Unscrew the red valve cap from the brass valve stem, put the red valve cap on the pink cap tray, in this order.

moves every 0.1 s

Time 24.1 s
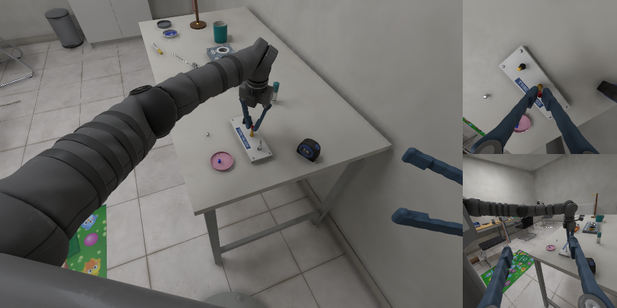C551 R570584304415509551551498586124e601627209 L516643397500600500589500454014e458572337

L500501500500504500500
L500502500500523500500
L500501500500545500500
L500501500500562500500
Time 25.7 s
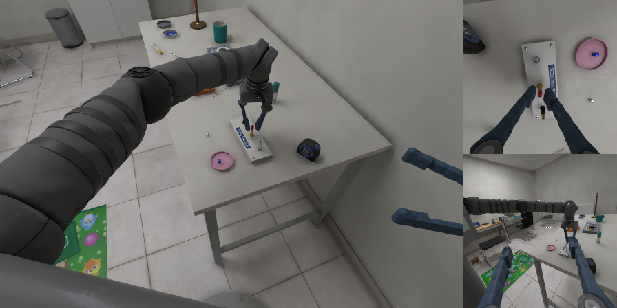C551 R570584305415509551551498586124e601627209 L515643397500600500400500503019e457564339

L500500500500570500500e501498500
L500500500500571500500
L500500500499571500500
L500500500500571500500
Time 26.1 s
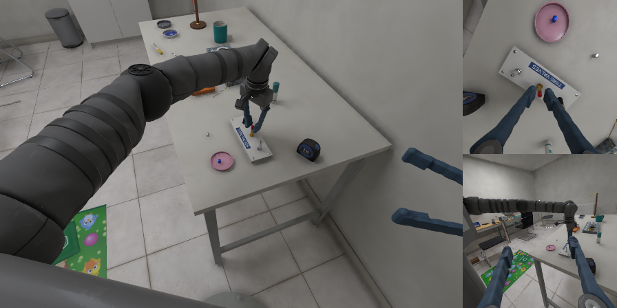C551 R570584305415509551551498586124e601627209 L515643397500600500435500576019e457563339

L500500500500570500500
L500500500500570500500
L500500500500570500500
L500500500499570500500
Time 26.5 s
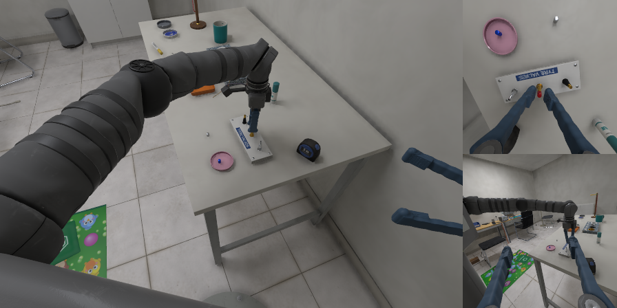C551 R570584305415509551552498586124e601627209 L516643397500600500512500599019e457561339

L500500500499570500500
L500500500500570500500
L500500500500567500481
L500500500500549500500
